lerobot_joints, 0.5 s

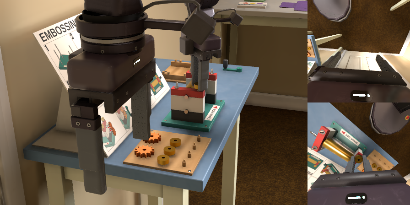R joints 104 32 -115 96 -71 10 110, 498 -150 113, 0 0 -100, -69 73 0, 23. L joints -19 125 12 105 -71 29 120, 433 420 242, 0 0 -100, 0 100 0, 110. Torso joints 727. Base. Camera 239 812 484, 34 -86 -39, -93 -35 -2
{"right_j1.pos": 104.3, "right_j2.pos": 32.1, "right_j3.pos": -115.4, "right_j4.pos": 96.2, "right_j5.pos": -71.0, "right_j6.pos": 9.9, "right_j7.pos": 109.8, "right_grip.pos": 21, "left_j1.pos": -18.5, "left_j2.pos": 125.2, "left_j3.pos": 12.4, "left_j4.pos": 105.1, "left_j5.pos": -71.0, "left_j6.pos": 29.4, "left_j7.pos": 119.8, "left_grip.pos": 100, "t1.pos": 726.7, "forward.pos": 0.0, "left.pos": 0.0, "turn_left.pos": 0.0}

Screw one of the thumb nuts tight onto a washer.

{"right_j1.pos": 102.3, "right_j2.pos": 32.6, "right_j3.pos": -112.7, "right_j4.pos": 95.7, "right_j5.pos": -73.0, "right_j6.pos": 8.5, "right_j7.pos": 160.7, "right_grip.pos": 14, "left_j1.pos": -18.5, "left_j2.pos": 125.1, "left_j3.pos": 12.4, "left_j4.pos": 105.1, "left_j5.pos": -71.0, "left_j6.pos": 29.3, "left_j7.pos": 119.8, "left_grip.pos": 100, "t1.pos": 727.7, "forward.pos": 0.0, "left.pos": 0.0, "turn_left.pos": 0.0}
